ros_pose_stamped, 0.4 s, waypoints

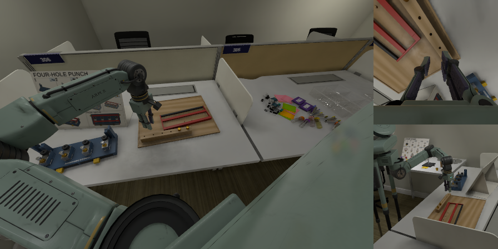R 660 -104 106, 0 0 -100, -58 81 0, 26. Base. Head -32 48. Camera 223 -42 543, 57 -36 -74, -53 -85 0
pose: {position: {x: 0.6601, y: -0.1043, z: 0.1058}, orientation: {x: 0.307, y: -0.952, z: 0.000, w: 0.002}}
gripper: {position: 0.0261}
base: {forward: 0.0000, left: 0.0000, turn_left: 0.000}
head: {pan: -0.560, tilt: 0.838}

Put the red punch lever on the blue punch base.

pose: {position: {x: 0.6447, y: -0.2182, z: 0.0977}, orientation: {x: 0.520, y: -0.854, z: -0.001, w: 0.000}}
base: {forward: 0.0002, left: 0.0001, turn_left: 0.000}
